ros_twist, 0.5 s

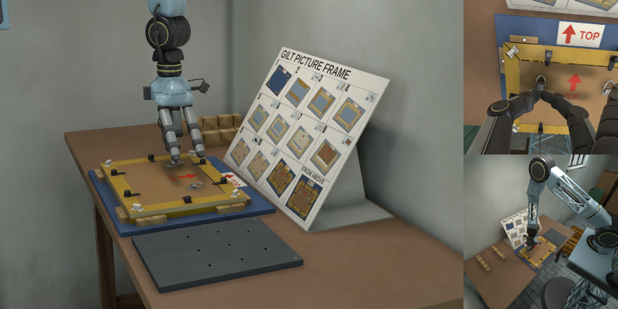R 546 71 81, 0 0 -100, -6 -100 0, 0, tips 0 -12 175, 30 127 155, 0 9 176, -30 126 156. Base. Camera 26 -1308 538, 42 85 -31, 90 -45 0

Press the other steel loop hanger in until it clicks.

twist: {linear: {x: -0.006, y: 0.001, z: 0.044}, angular: {x: 0.00, y: 0.00, z: 0.00}}
gripper: {position: 0.058}
thumb: {thumb_x: 0.000, thumb_y: -0.076, thumb_z: 0.004}
index: {index_x: 0.000, index_y: -0.006, index_z: 0.006}
middle: {middle_x: 0.000, middle_y: 0.080, middle_z: 0.006}
ring: {ring_x: 0.000, ring_y: -0.002, ring_z: 0.002}
cmd_vel: {linear: {x: 0.000, y: 0.000}, angular: {z: 0.000}}
